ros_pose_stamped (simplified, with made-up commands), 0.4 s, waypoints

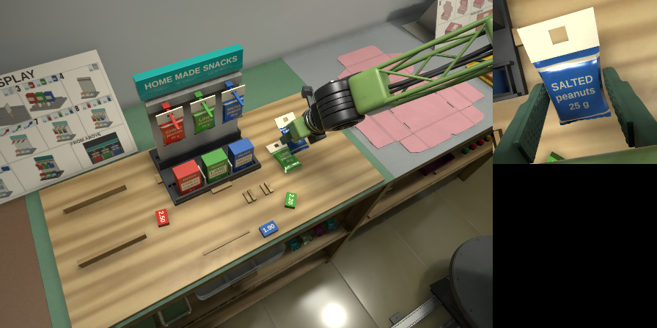R 1025 -45 110, 29 -34 -89, -75 -66 0, 59. Base. Camera 1066 561 806, 8 -57 -82, -98 -21 5
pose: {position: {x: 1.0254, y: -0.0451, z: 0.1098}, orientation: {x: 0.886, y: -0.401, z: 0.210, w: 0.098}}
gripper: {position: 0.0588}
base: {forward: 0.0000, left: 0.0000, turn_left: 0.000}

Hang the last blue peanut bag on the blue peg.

pose: {position: {x: 1.0820, y: 0.0030, z: 0.1545}, orientation: {x: 0.815, y: -0.370, z: 0.406, w: 0.186}}
gripper: {position: 0.0528}
base: {forward: 0.0001, left: 0.0000, turn_left: 0.000}
